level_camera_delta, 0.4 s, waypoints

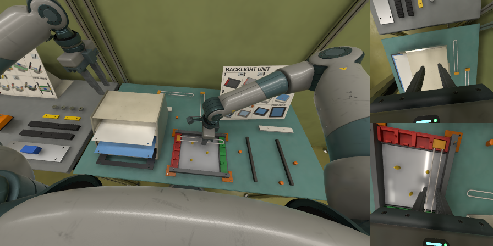R 103 610 283, -1 100 -1, 9 1 100, 30. L -358 374 424, 1 100 0, 10 0 100, 44. Base. Head 6 57. Camera 633, 0 84 54, 100 0 0

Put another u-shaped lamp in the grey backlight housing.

R543419503500500500500 L548534602500500501505 B500500500 E499499
